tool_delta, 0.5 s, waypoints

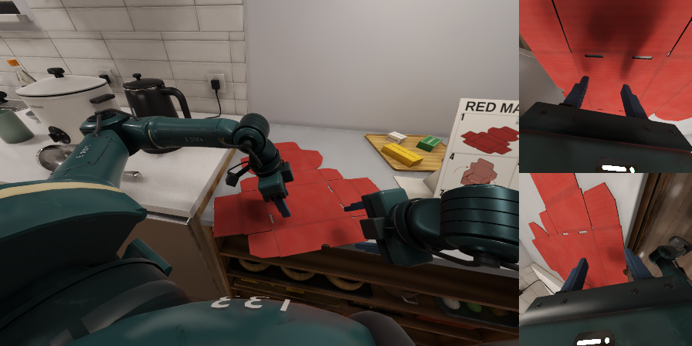R 210 329 212, -10 85 52, 16 53 -83, 66. L 66 347 296, 38 92 -2, 5 0 100, 59. Base. Head 32 40. Camera 1263, 0 64 77, 100 0 0

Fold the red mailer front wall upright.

R567405551478500500500 L503575501490500475500 B500500500
